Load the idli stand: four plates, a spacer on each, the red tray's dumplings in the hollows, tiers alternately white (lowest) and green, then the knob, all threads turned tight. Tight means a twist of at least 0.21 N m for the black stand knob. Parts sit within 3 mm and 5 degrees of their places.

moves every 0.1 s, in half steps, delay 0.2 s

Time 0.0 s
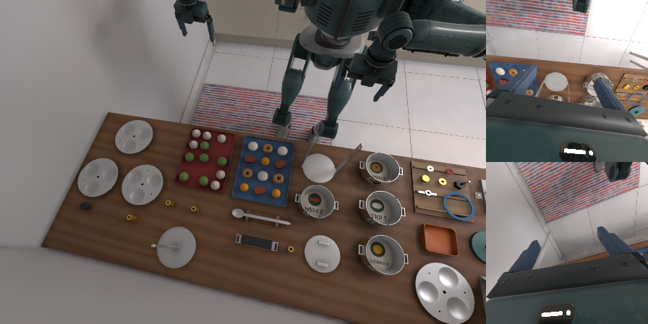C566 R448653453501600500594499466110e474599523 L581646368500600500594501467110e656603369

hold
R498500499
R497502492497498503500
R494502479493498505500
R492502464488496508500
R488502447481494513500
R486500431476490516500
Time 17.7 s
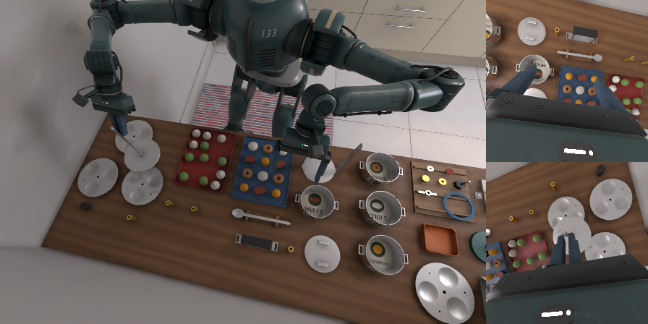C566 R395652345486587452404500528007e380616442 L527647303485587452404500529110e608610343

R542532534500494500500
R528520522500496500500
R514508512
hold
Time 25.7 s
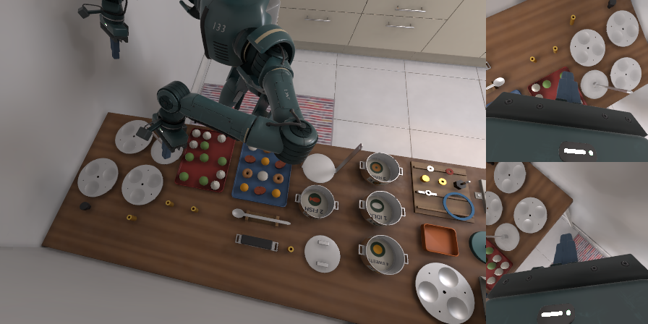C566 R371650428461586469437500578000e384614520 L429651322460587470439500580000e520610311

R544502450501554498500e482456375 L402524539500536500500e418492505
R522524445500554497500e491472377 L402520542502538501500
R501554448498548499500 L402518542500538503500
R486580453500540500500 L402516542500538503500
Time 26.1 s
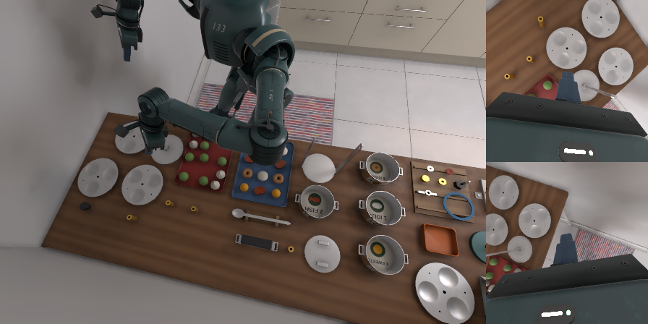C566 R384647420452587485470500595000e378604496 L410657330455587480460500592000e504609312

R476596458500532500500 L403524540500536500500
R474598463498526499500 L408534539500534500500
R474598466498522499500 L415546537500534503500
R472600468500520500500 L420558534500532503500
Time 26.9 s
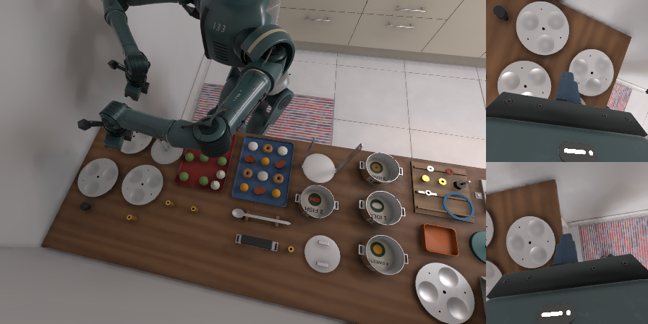C566 R376682403451587509516499599000e376620467 L373674346451587504509500600000e472619322

R494522492498504499500e502512491 L467560514499512502500
L478540510500508500500
L489518504
hold
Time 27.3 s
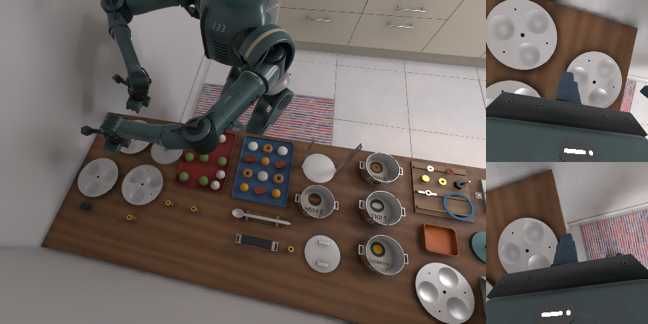C566 R373693399451587512523500597000e378625462 L364689350451587511522500598000e462628328

L500500500
hold
R500502500 L501502498
R501510493 L499512492
R502522489 L499526486
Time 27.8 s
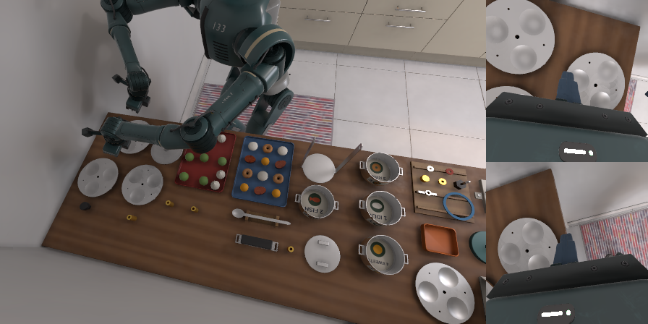C566 R373693399452587512523500597000e377625462 L362692351452587512523500597000e461630329

R503536484 L497540482
R503544487 L496548480
R502540491500500503500 L498544487
R500528497 L500532497
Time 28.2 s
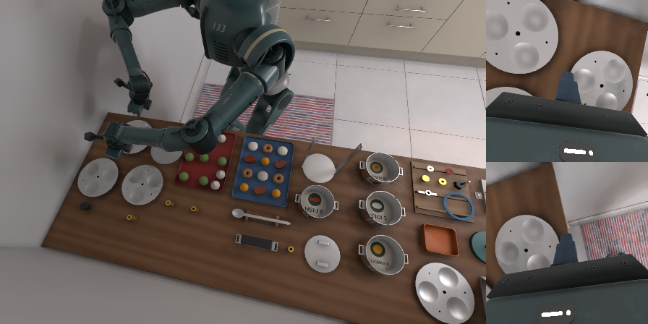C566 R374697397452587512523500597000e378628460 L362697348452587512523500597000e461633330

R498514496 L502516504
R499504492 L502506510
R498500487 L502500513
R496500483 L502500515
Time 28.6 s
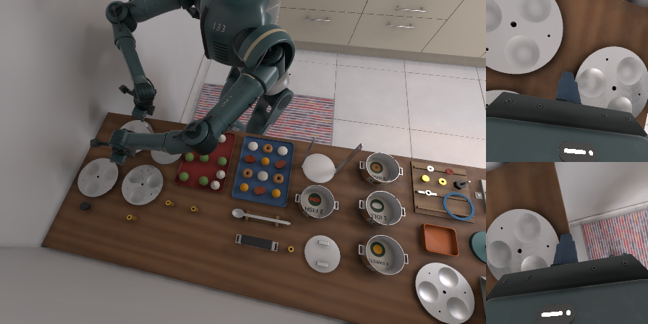C566 R374703396451586512523500597000e379631458 L362704347452587512523500597000e460637331

R498500485 L504500514
R498496485 L504498517
R499480486498498499500 L503482518
R498456487 L503460518503502500500
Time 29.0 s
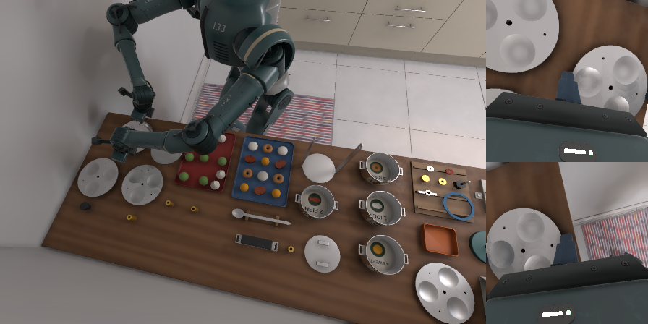C566 R373703394451586513524499597000e380632455 L362704349451587511523501597000e461637331

R498426487 L501430520e505456491
R499404489 L501408520e505448491
R501388487 L501394520
R502386489 L503392521
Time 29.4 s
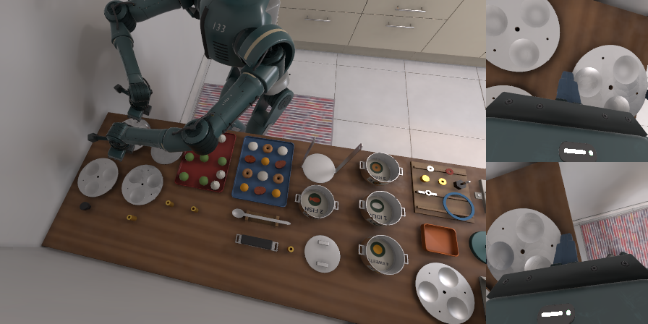C566 R373696393452586514524498597000e380628456 L363696348451587509522502598000e461632329

R505386488 L506390521
R512388489494500500500e509432502 L511390523506508500500
R529394488494504500500e519416493 L524398524506512500500
R549400487494510500500e533400484 L534406525506516500500
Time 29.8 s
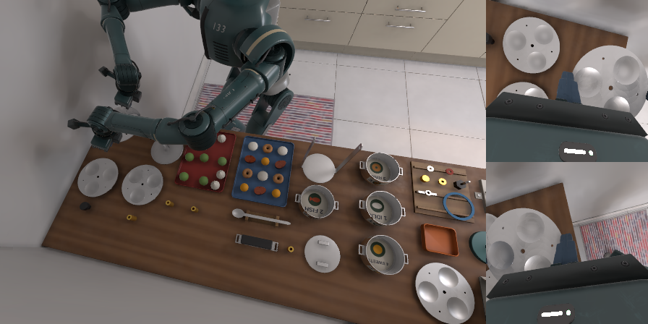C566 R374674393451586514524497597000e380617458 L363674348451587509522502598000e463621328

R566412486494514500500e547396477 L546418527504520498500
R576422487494516500500e558396474 L552426529504522498500
R577432485494516500500e564406476 L554434529506522500500
R571436485493514502500e565418477 L553438528506522500500
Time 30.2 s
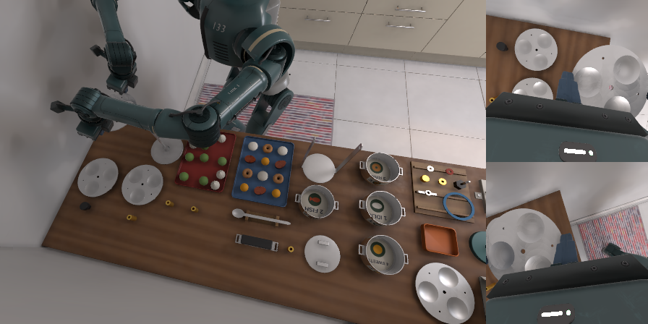C566 R383654393453586518532497595000e386597455 L369654349452587513529502596000e468612325

R554452487493512502500e553442485 L543454527505518497500
R535466488494508500500e536464489 L530468526505514497500
R515482489e517484493 L517486523505510497500
hold
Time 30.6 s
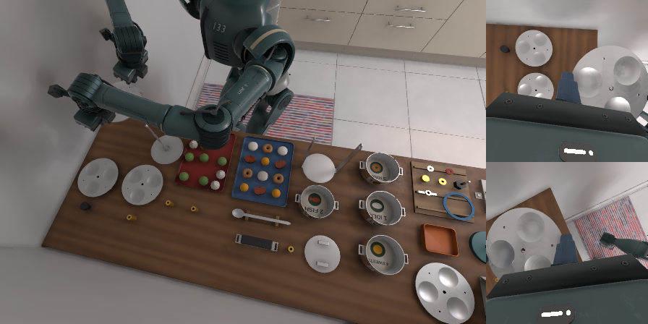C566 R398642393455586523542498591000e398581451 L379642350453586518540503592000e475608321

L506498521
hold
B499501501
B495504511
R495496488 B486509527
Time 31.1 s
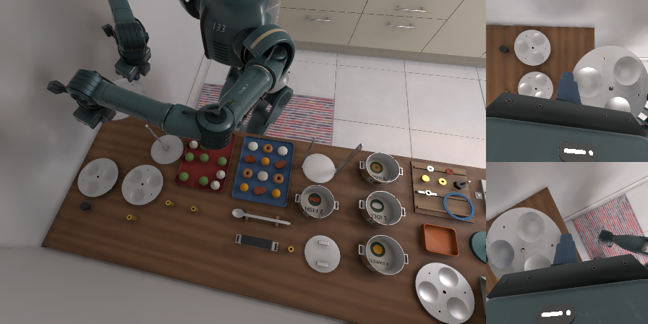C566 R400640393456586524544497590000e400579450 L380640351454587519542502591000e476607321

B476515545
B469519557
B467520562
B470518557
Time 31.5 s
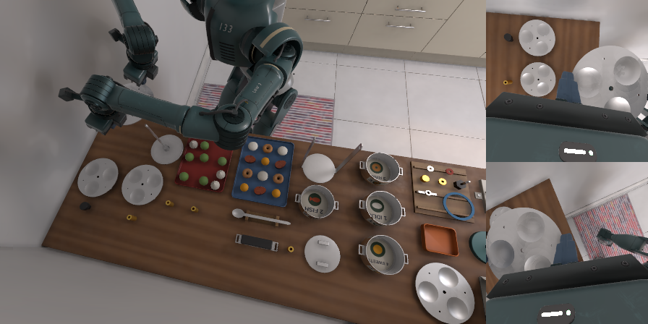C566 R409640386455587521538497593000e406579443 L392640343453587516536502593000e491607320

B477515544
B486509527
hold
hold
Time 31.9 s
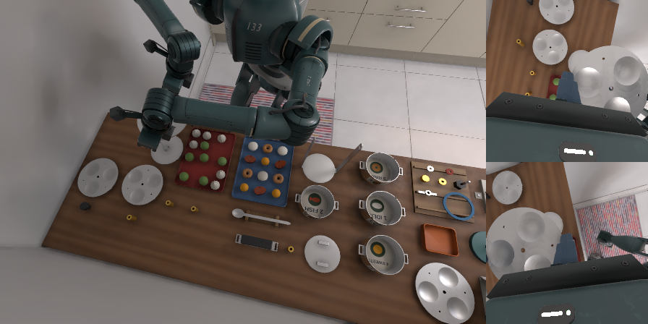C566 R436640374451586514522497597000e422579429 L426640328450586508520502598000e526607322

hold
hold
hold
hold
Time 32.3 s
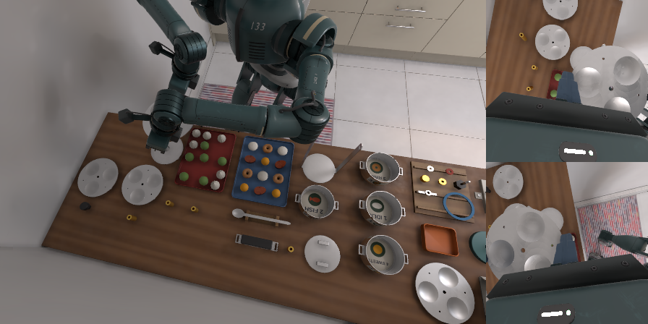C566 R437640373451586513521497598000e423579428 L428640327451587507518502598000e529607322

hold
hold
R499510486 L501512520
R499524486 L500526518
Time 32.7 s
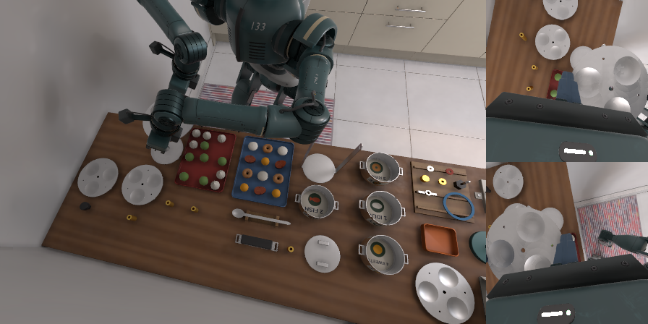C566 R437640373451586513521497598000e423579428 L428640327451587507518502598000e529607322

R499538483 L500540518
R499544483 L501546517
R499540486 L503540518
R499528486 L503530518
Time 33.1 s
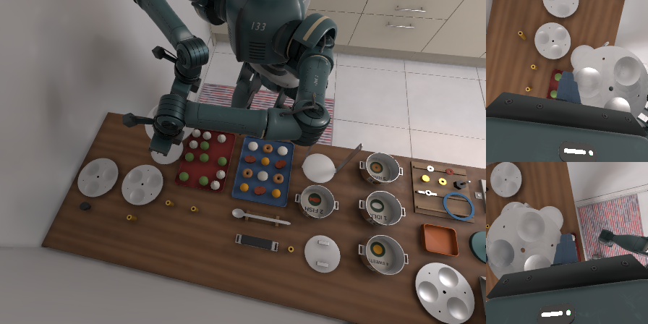C566 R438645372451587513521497598000e423581427 L428645327450587507518502598000e530609322

L501516520506502500500
R498502487
hold
hold
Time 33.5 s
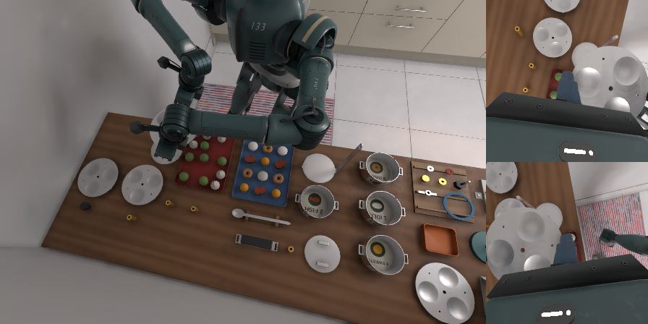C566 R438651372451587513520497598000e422584425 L429651327450586507518502598000e531612321

R477498490 L480500525
R453498496 L457502528
R422498504493498502500 L426502536
R404498506 L406502540
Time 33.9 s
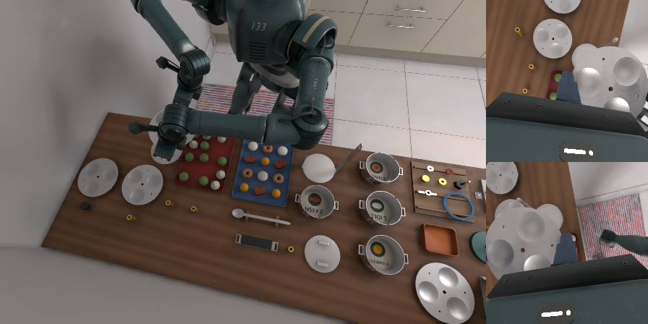C566 R436651372451586513520497598000e421584425 L426651327450586507517502598000e529612321

R400500508 L402502542
R407500506 L411504541
R432506502 L436510537
R459514496 L462518531
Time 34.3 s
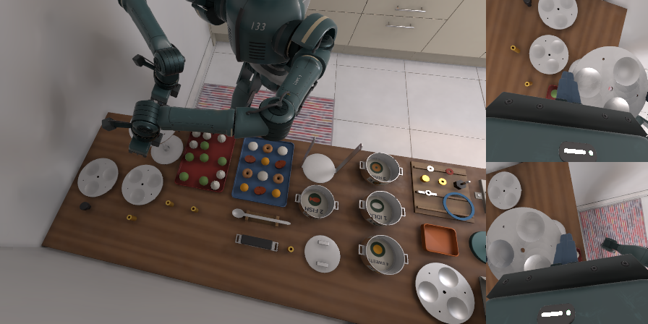C566 R417652376451587512521497598000e412585434 L408652331450587507518502598000e512612328

R482520490 L483522525
R492518488 L493522523
R498510487 L496514523
L499506523
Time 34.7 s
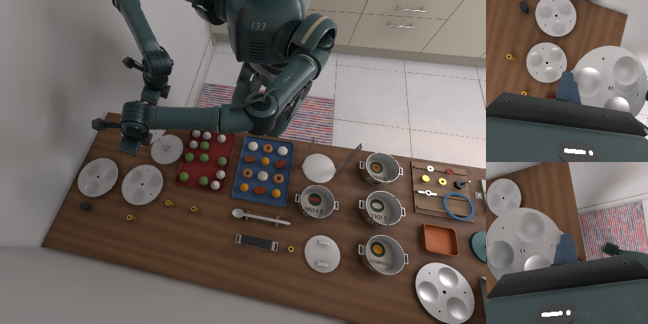C566 R410655378451587513520497598000e408587438 L401655332450587507517502598000e503614333

hold
hold
R498500487 L499504523
R498504487 L499508523
R498508487 L499512523
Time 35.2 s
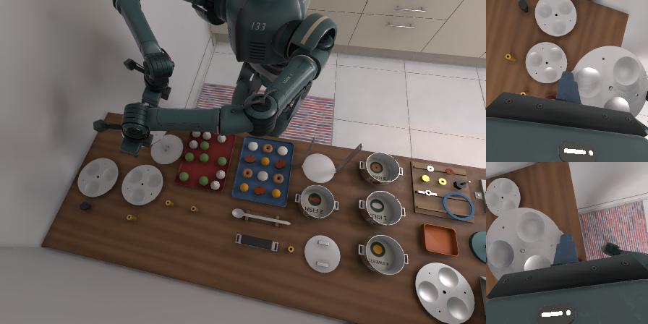C566 R410657378451586512520497598000e408588438 L401657332450586507517502598000e503615333

R498508487 L499512523
R498504487 L499510523
R498504487
hold
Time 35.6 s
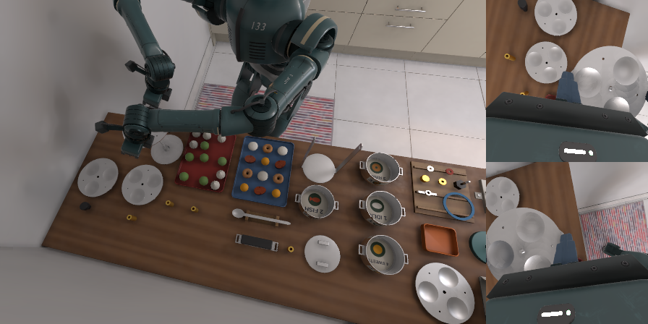C566 R410658378451586512521498598000e407589438 L401658332450586507517503598000e503616333

hold
L499510523
hold
R498502487
R495502488 L496510523
R494500489 L493508523
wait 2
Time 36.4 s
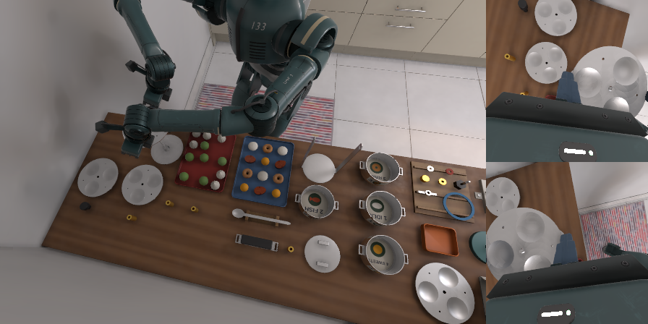C566 R410658378451586512520498598000e407589437 L401658332450586507517503598000e503616333

R498502487 L501506523
R503502487 L506506521
L506506521
R503500487
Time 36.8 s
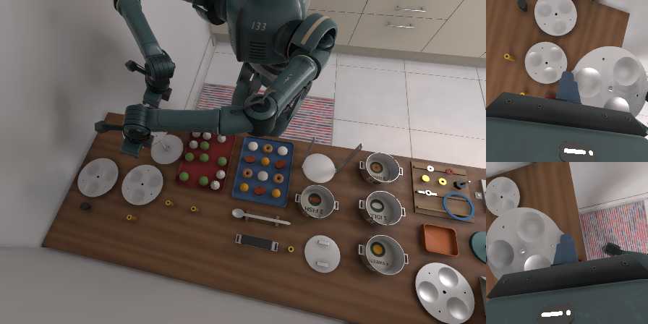C566 R410658378451586512520498598000e407589438 L401658332450586507517502598000e503616333

R498496487 L497502521
R495496488 L495500524
L496500523
hold
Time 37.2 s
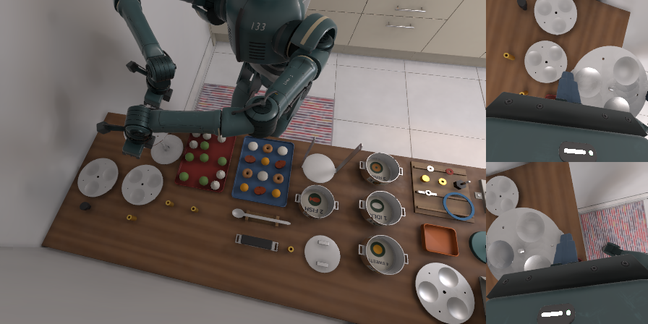C566 R410659378451586512520498598000e407589437 L401659332450586507518502598000e504616332

hold
R498510487 L499514523
R498528487 L499532523
R498548487 L499552523
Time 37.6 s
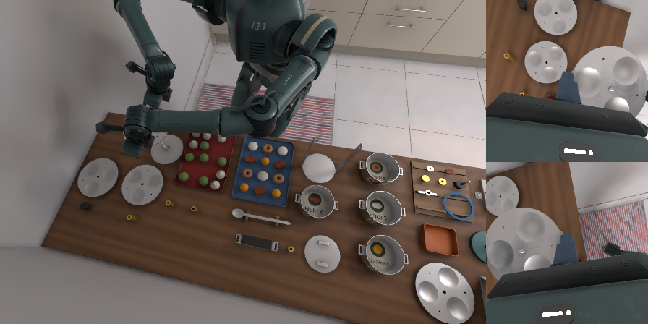C566 R410659378451586512521498598000e407589437 L401659332450586507517502598000e503616333

R498562487e499522483 L497568521
R498578487 L497584521
R498586487 L499592523
R496594486 L497598521
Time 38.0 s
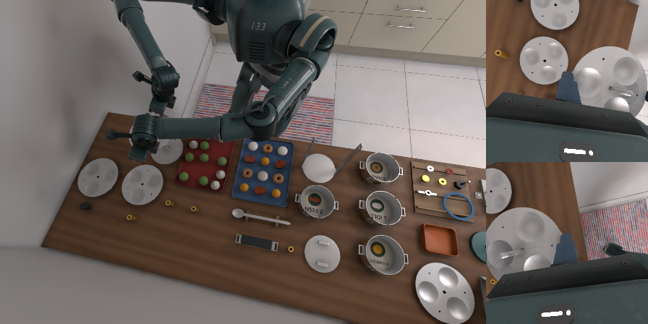C566 R410670378451587512520498598000e406593435 L401670332450586507518502598000e503621332

R496590486 L498594520
R496578486 L498584520
R498562487 L498568520
R498546487 L497552521
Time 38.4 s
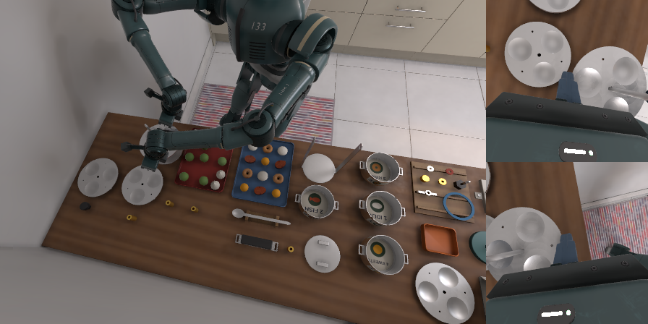C566 R410690378451587512520498598000e406603430 L401689333450586507518502598000e503630333

R496530489 L498538520
R498514493 L497520513
R500502503496498502500 L496508505
R501498511 L495504496
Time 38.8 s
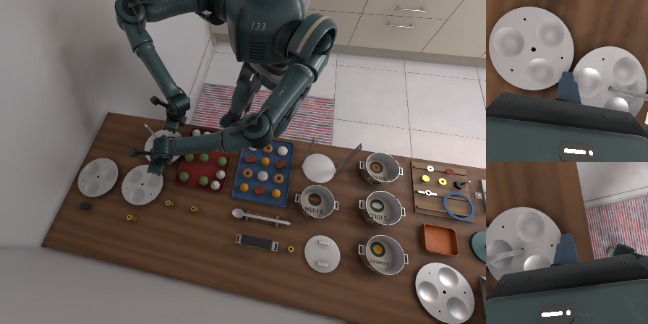C566 R410699378451587512520498598000e406610427 L401699333450586507518502598000e502636334

R503496518 L496500486
R508484521 L500484479
R513464519 L506466478
R522440517500498500500e504452517 L518444476500498500500
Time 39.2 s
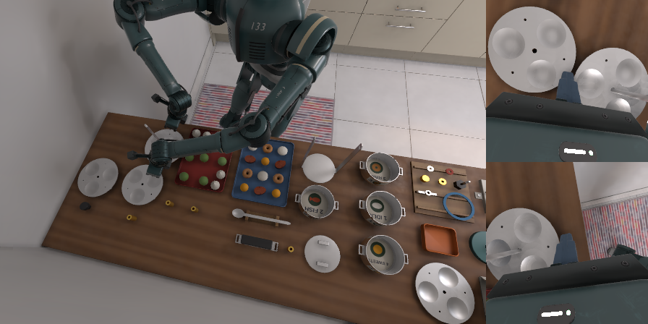C566 R411698381451586510519500598000e405609428 L400699331451587509520500598000e500638336

R525422517500494500500 L528434471500494503536
R502414528500482500500 L534446452501478508500e554464462
R470418540500468500500 L531472437502464513500e552474465
R448424547500460500500 L525494429502454515500e551484473
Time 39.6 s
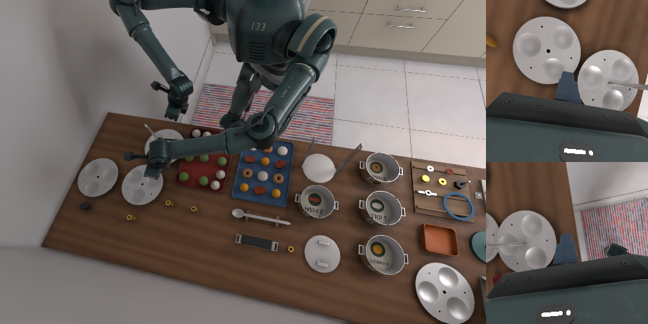C566 R415685385450586508516500599000e405600432 L404687325449586508516500599003e504632331

R442432551500458500500 L521506431500452516500e541494480
R440434551499458502500 L519506429497452516500
R441436552500458503500 L521508431497452516500
R440432551502456501500 L520506432494454516500
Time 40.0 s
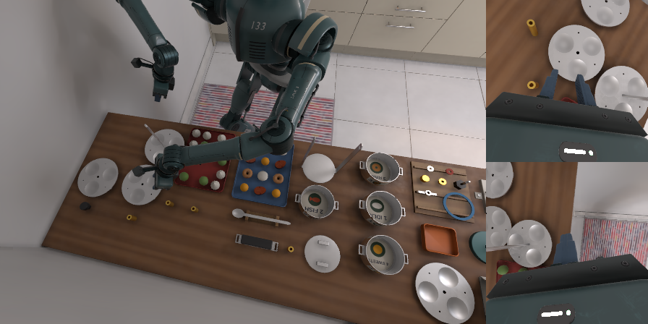C566 R404669395450587493487501599000e399590455 L410686310440579489483500599036e515629325

R441434549502456501500e491534644 L519508439494458513500
R442436551500458500500e499552632 L514504454496468510500
R448442547499464502500 L509504468498478509500
R460456537500472503500 L506502484
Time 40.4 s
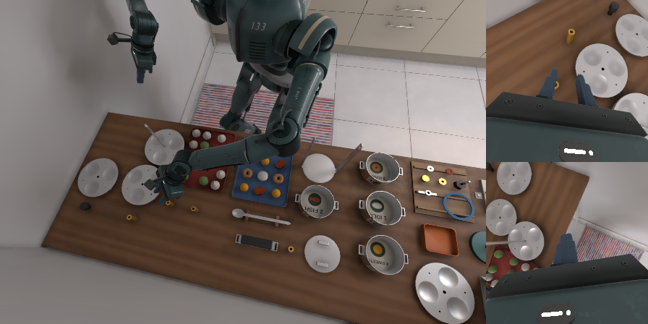C566 R392655406455587478457500590000e396592485 L413687297439572468453500588036e519628324

R472470523502480501500 L502502494499496502500
R485486511
hold
hold
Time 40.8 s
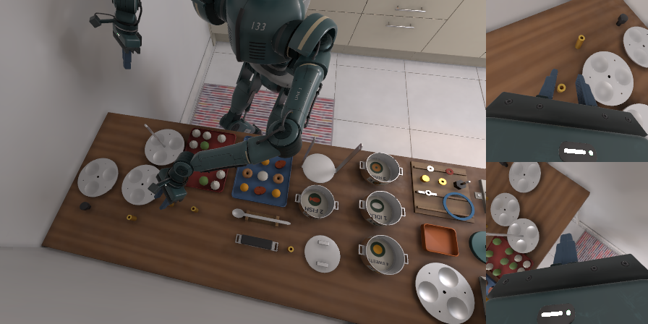C566 R384647412460586470441501581000e397601503 L414688294439570463447500585036e520629323

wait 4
R499502502
R499502502500498500500
R500500500
hold
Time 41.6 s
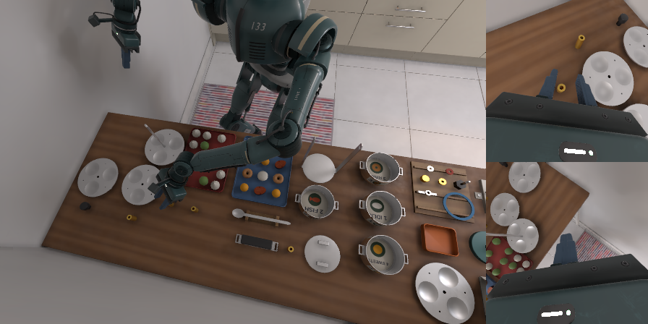C566 R384647413460587470441500581000e397602504 L414688294439570463447500585036e519629323

L503502500
L507514501501500498500
L513530501
L513546501
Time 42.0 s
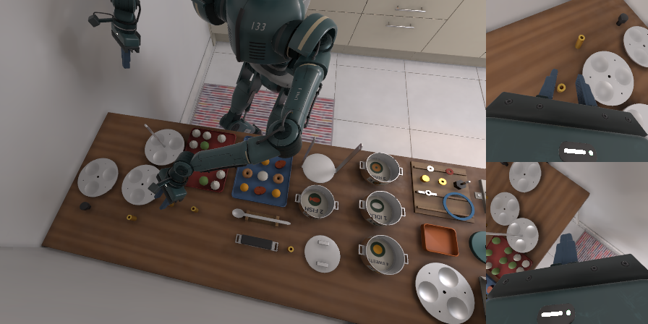C566 R384647413460587470440500580000e397602504 L415688294439570463447500585036e520629323

L510554501
L504548501
L500534500
L500518500
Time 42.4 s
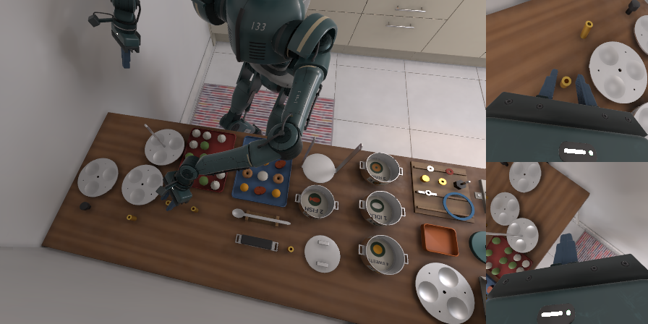C566 R384647413460587470440500580000e397602504 L417698294440571463447500585036e520634323

hold
hold
L500498500500500497476
hold
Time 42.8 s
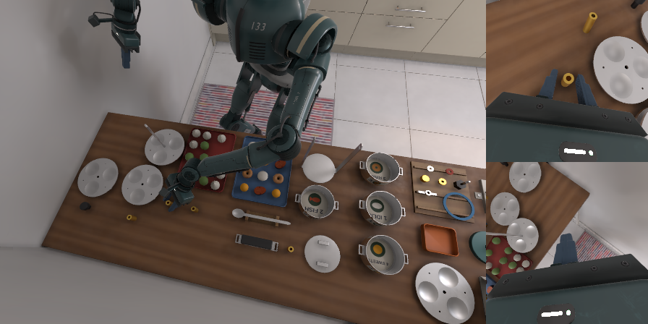C566 R384647413460587470440500580000e397602504 L417701294440571463447500585036e520636324

L500500500500500500500
hold
L500500500
hold
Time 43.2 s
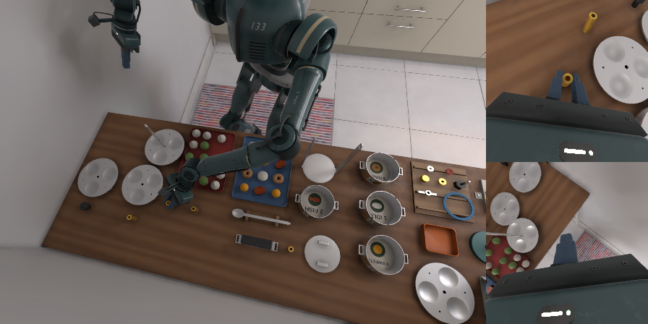C566 R384647413460587470440500580000e397602504 L417701294440571463447500585018e520636324

L500498500500500500493
L500482500
L499462502
L499436510500502500500e509460492
L501422523500506500500
L499418547500512500500
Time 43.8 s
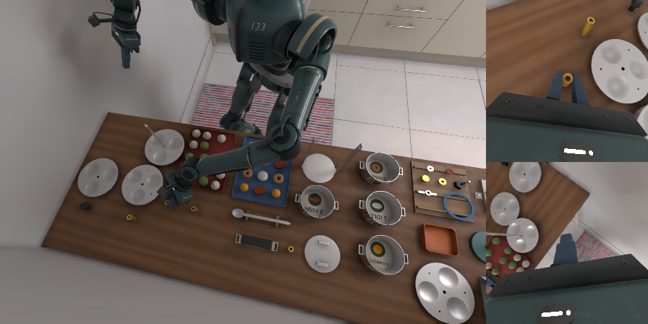C566 R384647413460587470440500580000e397602504 L417697294440571463447500585017e520634323

L496432571500518500500
L496438584500520500500
L497440588500522500500
L497442588501522498500e502462501
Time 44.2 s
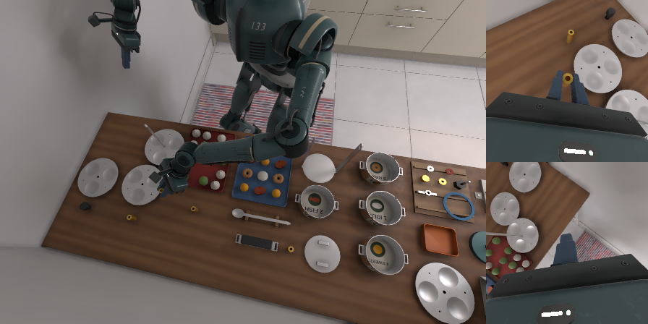C566 R384647413460587470440500580000e397602504 L417682304437571468454500589017e524625322

L497444588501522498500
L496444590500522500500
L496444590500522500500
R500500500 L496442590500524500500
